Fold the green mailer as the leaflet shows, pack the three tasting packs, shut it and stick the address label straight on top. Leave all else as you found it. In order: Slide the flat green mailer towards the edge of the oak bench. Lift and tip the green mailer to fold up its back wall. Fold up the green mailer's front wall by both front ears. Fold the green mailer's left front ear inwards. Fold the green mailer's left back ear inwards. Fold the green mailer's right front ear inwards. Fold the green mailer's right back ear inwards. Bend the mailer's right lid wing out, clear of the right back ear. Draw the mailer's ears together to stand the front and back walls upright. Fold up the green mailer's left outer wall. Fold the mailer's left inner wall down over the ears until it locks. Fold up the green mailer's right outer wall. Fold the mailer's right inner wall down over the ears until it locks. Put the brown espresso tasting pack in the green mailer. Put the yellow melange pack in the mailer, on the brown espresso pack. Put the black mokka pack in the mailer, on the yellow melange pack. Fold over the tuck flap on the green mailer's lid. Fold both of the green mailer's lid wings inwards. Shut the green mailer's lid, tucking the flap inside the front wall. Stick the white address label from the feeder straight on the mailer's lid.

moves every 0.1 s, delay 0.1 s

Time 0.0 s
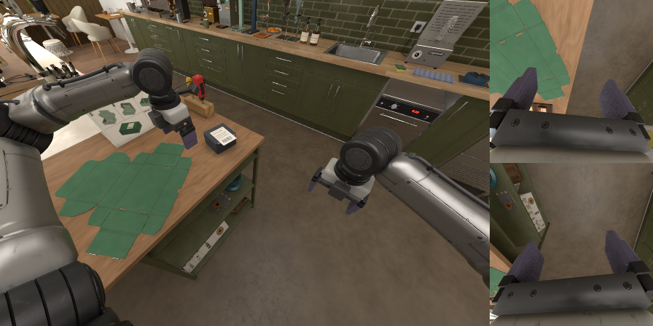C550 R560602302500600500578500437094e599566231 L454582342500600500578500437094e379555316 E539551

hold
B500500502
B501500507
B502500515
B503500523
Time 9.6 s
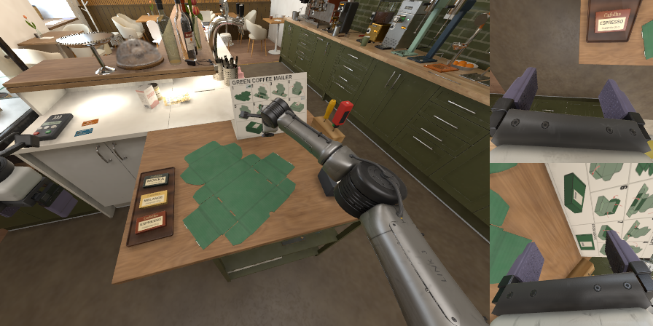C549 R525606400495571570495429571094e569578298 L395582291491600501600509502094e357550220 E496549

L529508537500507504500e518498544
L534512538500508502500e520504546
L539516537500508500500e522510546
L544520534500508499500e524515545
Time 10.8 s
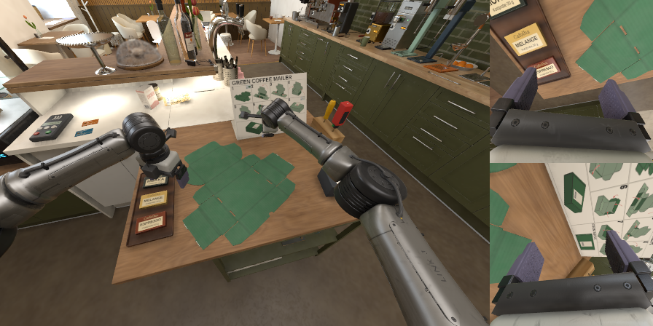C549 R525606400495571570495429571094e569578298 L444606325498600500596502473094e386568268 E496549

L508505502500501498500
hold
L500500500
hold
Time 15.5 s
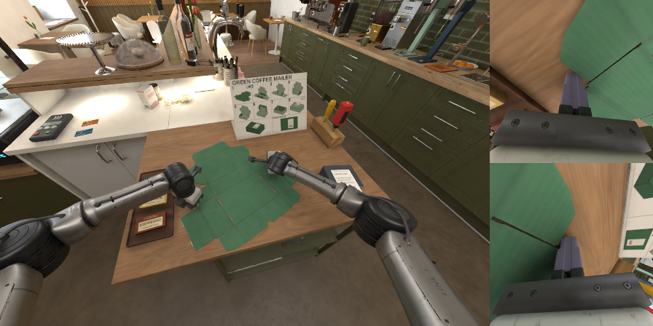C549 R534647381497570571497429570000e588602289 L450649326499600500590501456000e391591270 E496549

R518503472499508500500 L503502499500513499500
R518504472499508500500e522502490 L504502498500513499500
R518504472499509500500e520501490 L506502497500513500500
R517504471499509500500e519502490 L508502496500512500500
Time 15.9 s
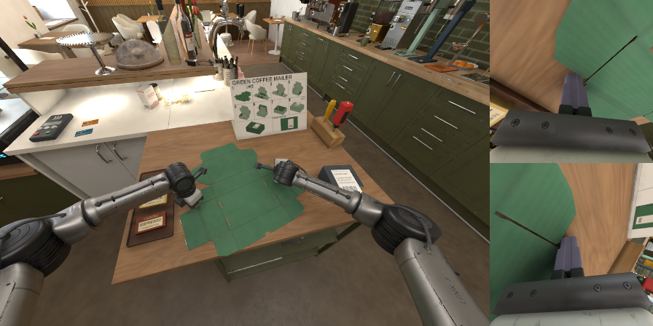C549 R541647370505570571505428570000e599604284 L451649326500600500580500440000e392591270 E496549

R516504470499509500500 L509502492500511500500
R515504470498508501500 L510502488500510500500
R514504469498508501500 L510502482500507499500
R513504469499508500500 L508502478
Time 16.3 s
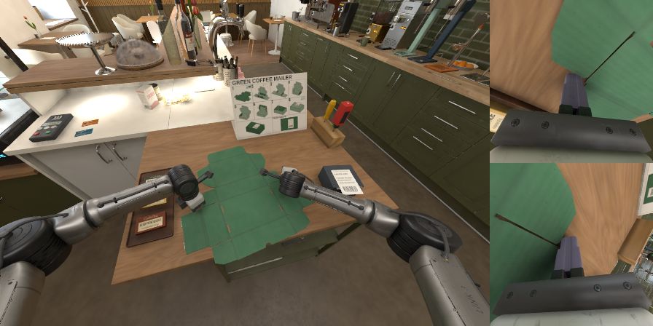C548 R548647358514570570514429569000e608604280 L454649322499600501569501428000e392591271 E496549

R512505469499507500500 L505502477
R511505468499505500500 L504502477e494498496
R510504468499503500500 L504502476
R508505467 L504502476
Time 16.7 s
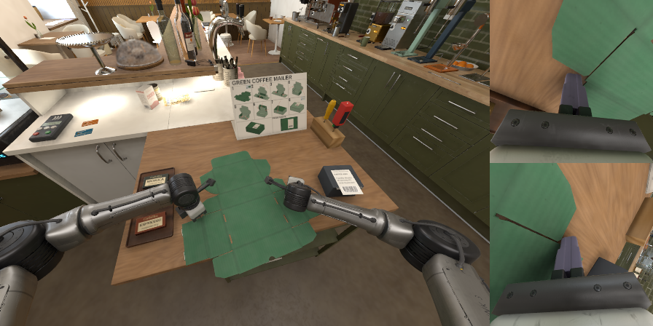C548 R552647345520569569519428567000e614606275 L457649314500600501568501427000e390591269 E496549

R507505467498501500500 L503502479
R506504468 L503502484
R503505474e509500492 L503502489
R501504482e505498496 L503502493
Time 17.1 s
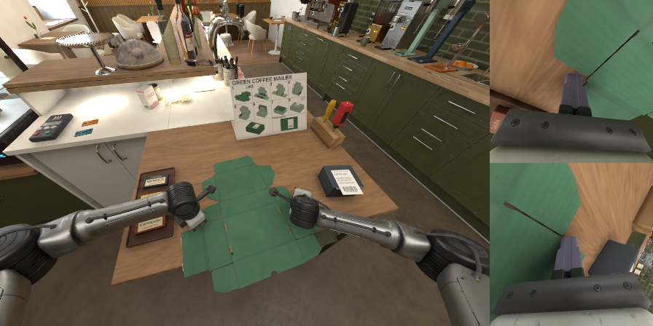C548 R555647332520570569520428567000e620607269 L458649307500600501568500427000e387591267 E496549

R500504489
R500505493
hold
R500504497
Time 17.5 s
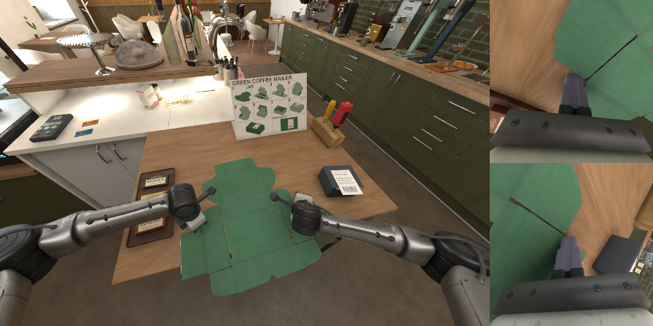C548 R555647329520570569520428567000e622606268 L458649306500600500568500427000e387591267 E496549

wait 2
R500496498
R500490499496500501500
R501491504491499502500
R502497508486499503500
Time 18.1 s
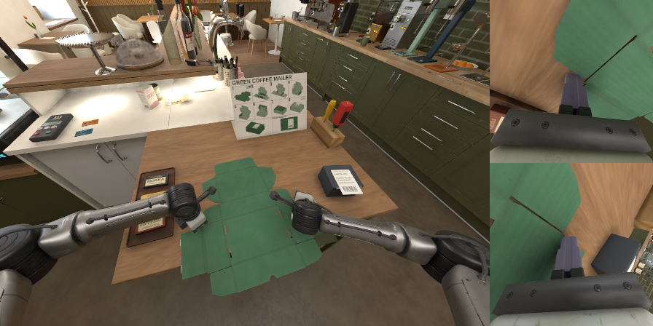C549 R555645329520572567521430568000e622605269 L459649306500600500568500427000e387591267 E496549

R501500509483499505500
R501501508482499505500
R501500508482499505500
R501500508482498505500 L501502498
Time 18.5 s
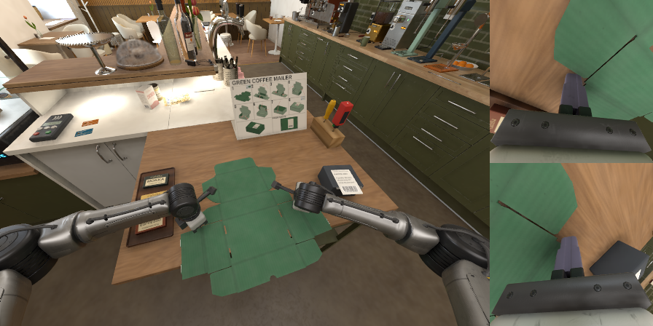C549 R556644333514586548523450583000e621602271 L459649306500600500568500427000e387591267 E496549

R501500508483498505500
R502500508483499504500
R502500507482499504500
R501500507483499505500
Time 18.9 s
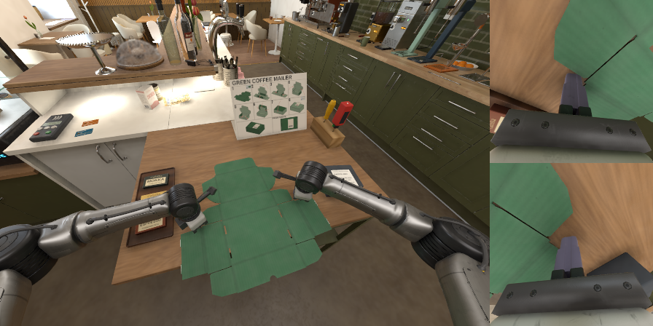C549 R556644336507596527524472593000e617600275 L459649306500600501568500427000e387591267 E496549

R501503505486499504500
R501507503489499503500
R500511501494500502500
R500512499498500500500
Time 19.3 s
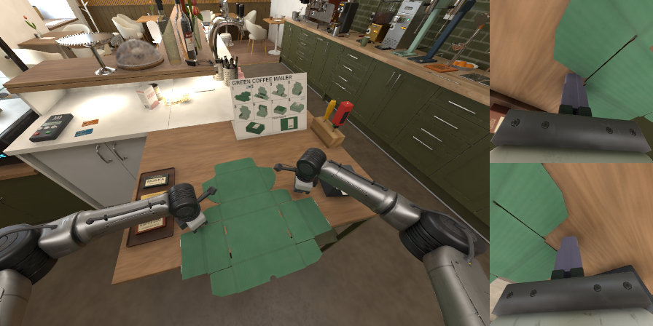C549 R556645339500600502523498597000e612600279 L459649306500600501568500427000e387591267 E496549

R499510496
R498507493
R497504491
R497502489500501500500
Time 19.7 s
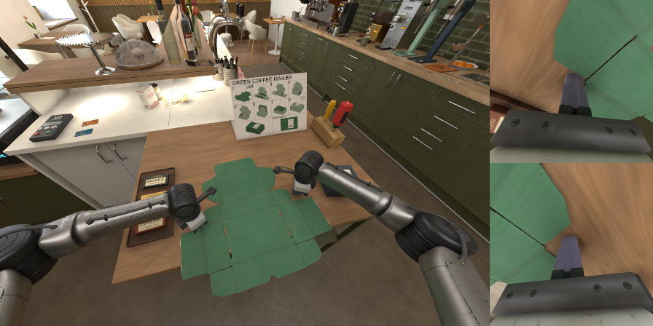C549 R556649339500600500523500597000e611602278 L459649306500600500568500427000e387591267 E496549

R499502486499502500500e507498496
R503502484499503500500
R504502484500503500500
R504502485500503500500
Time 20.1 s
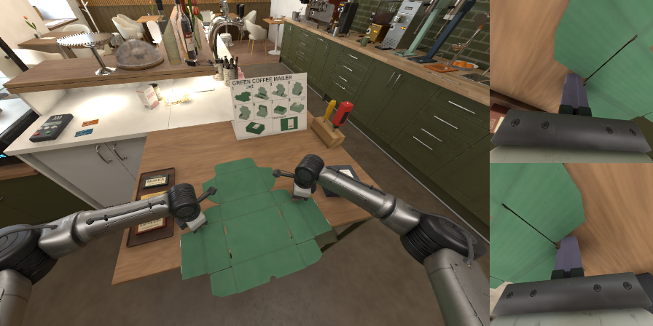C548 R555649334500600500526500597000e614601277 L459649306500600500568500427000e387591267 E496549

R502502489
R499502492499501500500
R498502495
R497502496
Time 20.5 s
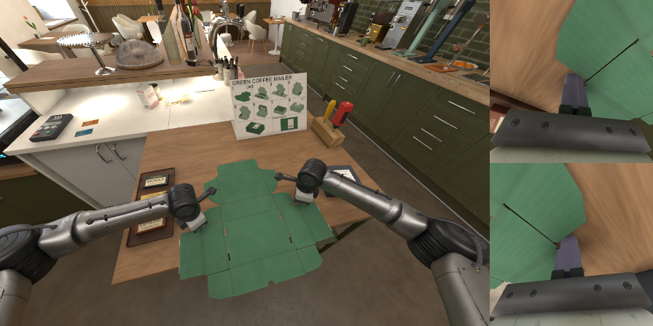C548 R556649330500600501528499596000e617601275 L459649306500600500568500427000e387591267 E496549

hold
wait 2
R498499497 L501499499
R498495497e499493500 L501494499e501493501
R498488499e499486500 L501488500e501486501
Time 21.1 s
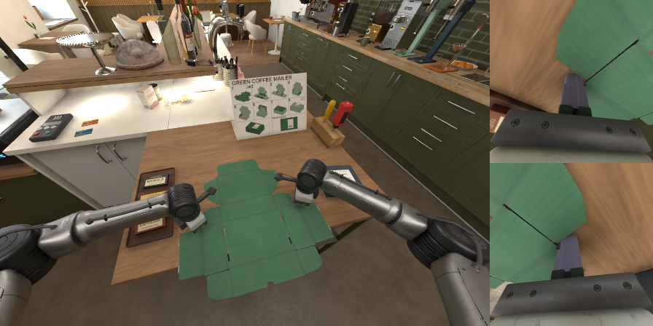C549 R556649329501600500529500596000e617601275 L458649306500600500568500427000e387591267 E496549

R498481502e499481501 L501481503e501482501
R498477502e500480501 L501477503e501480501
R499473500e500478501 L501473501e500478501
R499476500e500479500 L501476500e500479501
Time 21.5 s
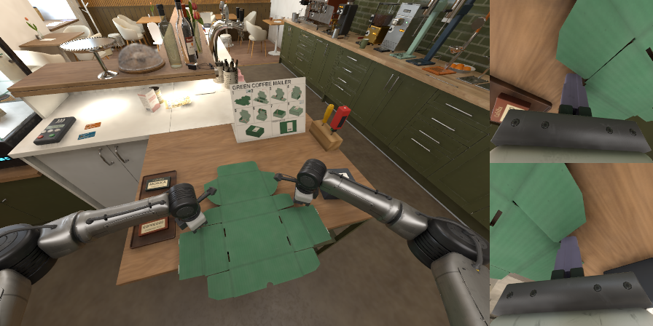C549 R555649329500600500529500596000e617601275 L459649306500600500568500427000e387591267 E496549

R500480500e500481500 L500479501e501480500
R500481500e500481500 L500480501e501480500
R500480500e500480500 L500480501e501480501
R499481500e500480500 L500481501e501481501
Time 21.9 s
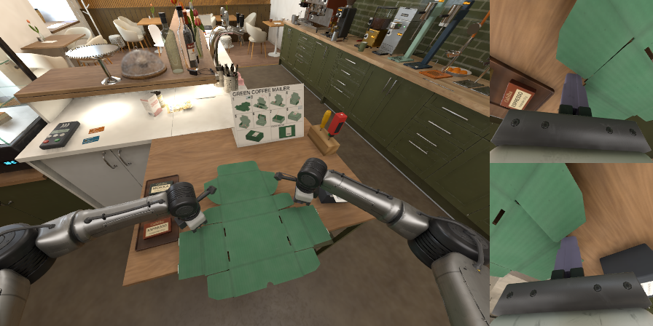C549 R555648329500600500529500596000e617601275 L459648306500600500568500427000e387590267 E496549

R499482500e500481500 L500482501e501482500
R500480500e500481500 L500480500e501481500
R500480500e500481500 L501480500e501480500
R500480500e500480500 L500480500e501479501
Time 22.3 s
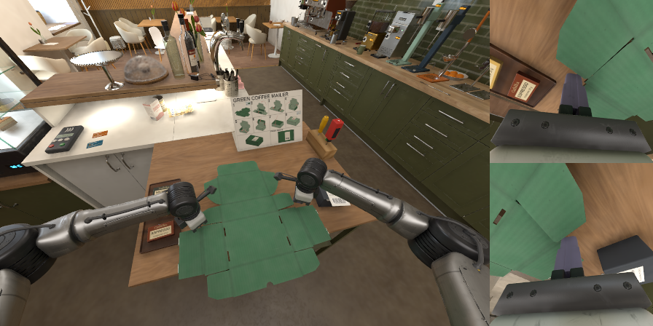C549 R555648329500600500529500596000e617601275 L459648306500600500568500427000e387590267 E496549

R500481500e500480500 L500481500e501481500
R500480500e500480500 L500480500e501480500
R500479500e500480500 L500480500e501480500
R499479500e500480500 L500479500e501480500
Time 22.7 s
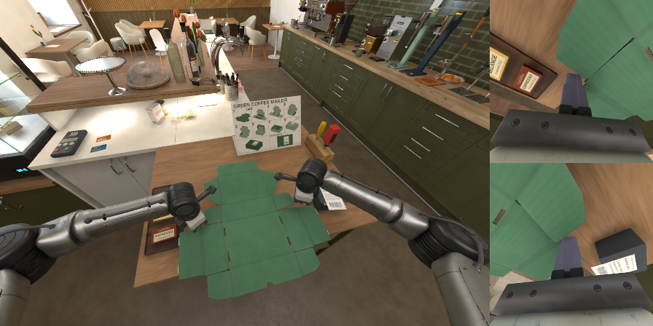C549 R555648329500600500529500596000e617600275 L459648306500600500568500427000e387589267 E496549

R499479500e500479500 L500479500e501479500
R500480500e500478500 L500479500e501478501
R500480500e500479500 L500479500e501479501
R500480500e500480500 L501480500e501481501
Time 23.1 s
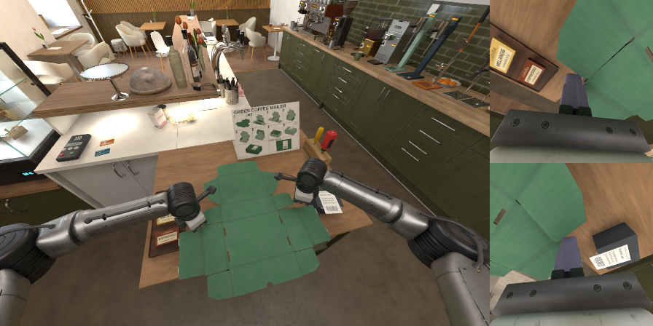C549 R555648329500600500529500596000e617601275 L459648306500600500568500427000e387590267 E496549

R500480500e500481500 L500481500e501481500
R500482500e500481500 L500483500e501482500
R500487500e499483499 L500487500e501484500
R500493500e499490500 L500492500e501490500
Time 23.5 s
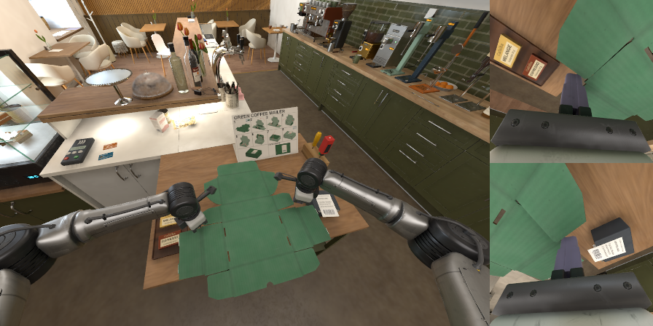C549 R555648329500600500529500596000e617601275 L459648306500600500568500427000e387591267 E496549

hold
R499499500
hold
hold
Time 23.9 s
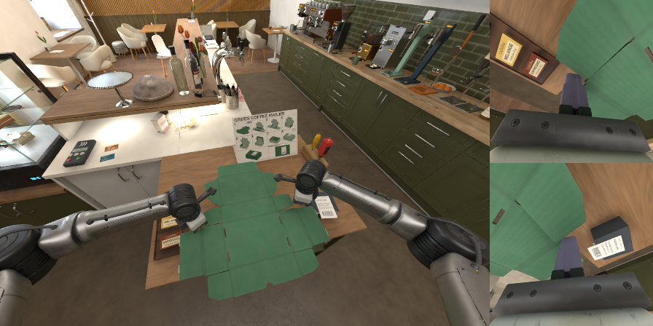C549 R555650329500600500529500596000e616601275 L459650306500600500568500427000e387591267 E496549

hold
R500502500 L501503500
R500506500 L501507500
R499513499 L501513500
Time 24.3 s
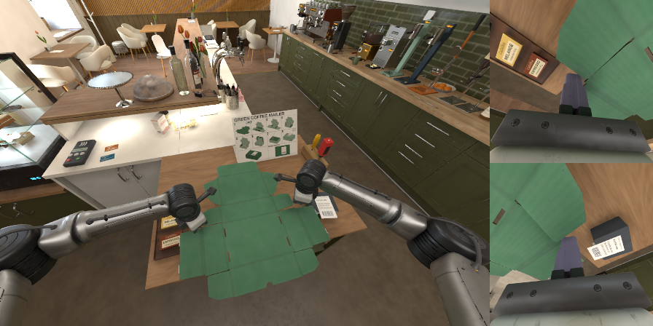C549 R555650329500600500529500596000e616602275 L459649306500600500568500427000e387591267 E496549

R499520499 L501519500
R499528500 L501527500
R499534500 L500534500
R500537499 L500537500
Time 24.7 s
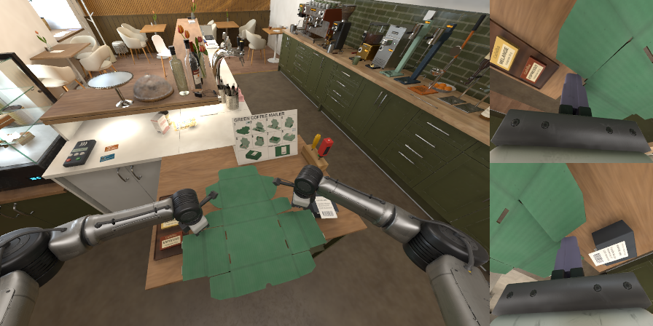C549 R555659329500600500529500596000e615605274 L459658306500600500568500427000e389596267 E496549

R500537500 L500537500
R500537500 L500537500e508516499
R500537500 L500537500e509515500
R500537500 L500537500
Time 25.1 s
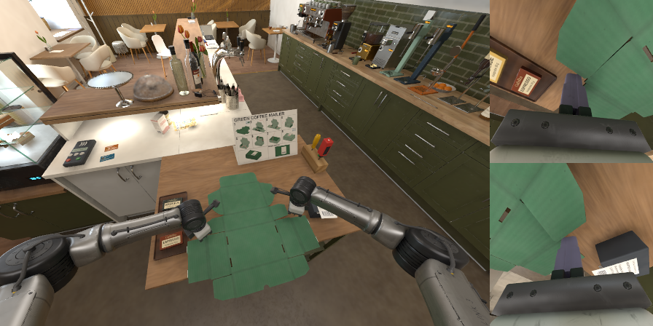C549 R555675329500600500529500596000e612612273 L459675306500600500568500427000e392604266 E496549

R500536500 L500536500
R500531500 L500531500
R500525500 L500525500
R500518500 L500518500
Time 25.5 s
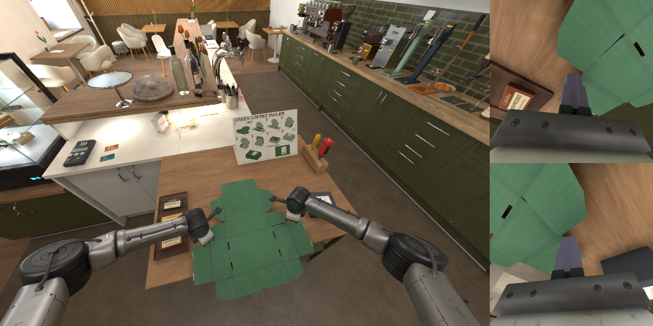C549 R555691329500600500529500596000e607619272 L459690306500600500568500427000e396612265 E496549

R500514500 L500513500
R500512500 L500512500
R500511500 L500512500
R501511500 L499511500
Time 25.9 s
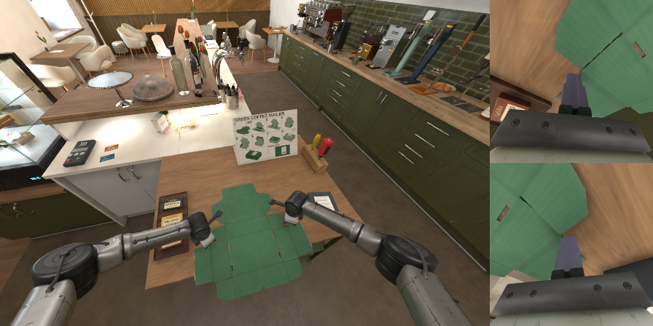C549 R555698329500600500529500596000e605622271 L459697306500600500568500427000e398615265 E496549

R502510501 L498510500
R503506503 L495506501
R504503504e499497502 L494503501
R505501504 L494501502
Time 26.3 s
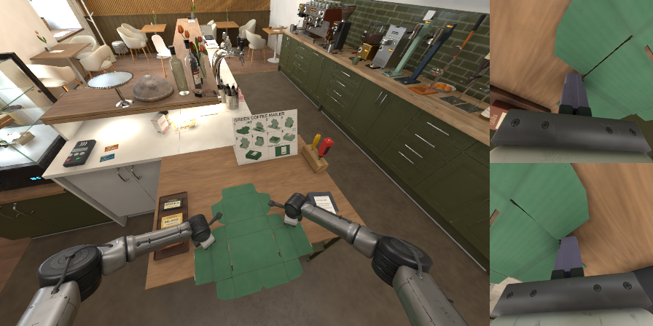C549 R555702329500600500529500596000e603624271 L458702306500600500568500427000e399617264 E496549

R503499503
R502500502 L498500501
hold
R500500500
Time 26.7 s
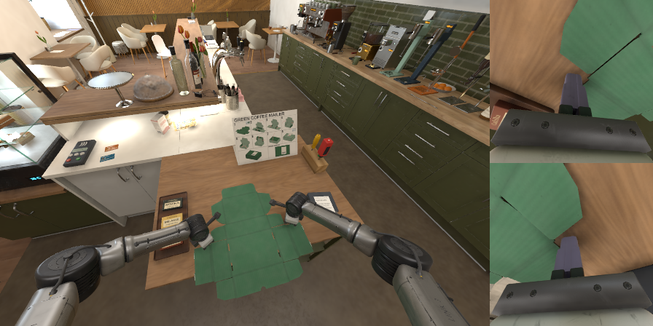C549 R557702330500600500529500596000e603623272 L456702306500600500568500427000e398617264 E496549

hold
R500499500 L500498499
R500492500 L500491500
R500484499501500500530 L500484499501500501530
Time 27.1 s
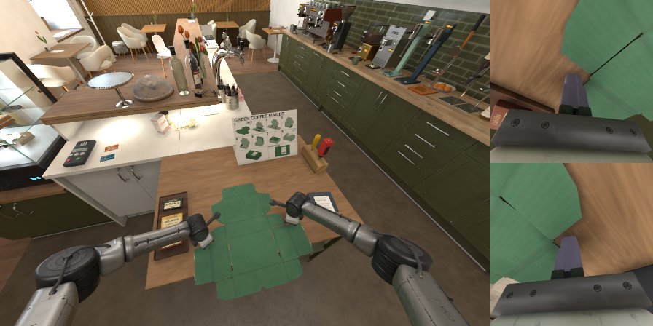C549 R557702330500600500529500596000e603623272 L456702306500600500568500427000e398617263 E496549

R504481495506498500500 L500482494505502503500e490488500
R508484489511496500500 L499484487510505504500
R510491484514494499500 L499491481514507505500
R509498483516493499500 L499497480515508506500
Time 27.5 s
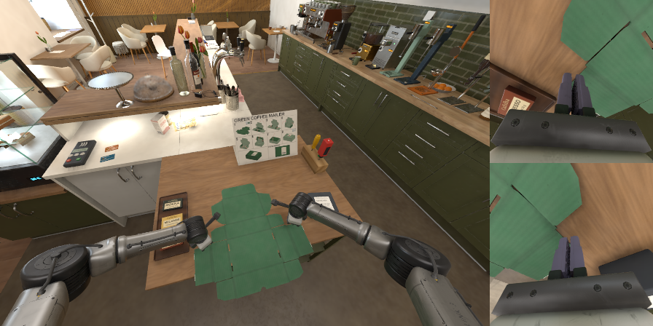C549 R559695328500600509526491596008e611620268 L456695304497600508566508425009e394613263 E496549

R510500483517493500500 L499500480515508506500
R511500483517494500500 L499500481516508506500
R510499483517494500500 L499500480516508506500
R509499483516493500500 L499499480516508506500
